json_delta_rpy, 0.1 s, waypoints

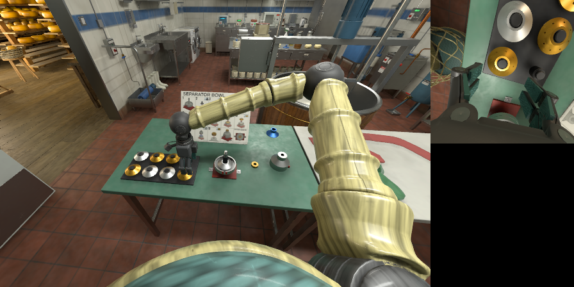R 614 -34 93, -1 -1 -100, 93 -36 -1, 84. Head -16 42. Camera 130 -23 654, 71 -20 -68, -28 -96 0

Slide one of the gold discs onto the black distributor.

{"arm": {"position": {"x": 2.5, "y": 24.2, "z": -17.8}, "rotation": {"roll": 0.5, "pitch": -0.6, "yaw": 0.1}}, "head": {"pan": 0.5, "tilt": 0.0}}
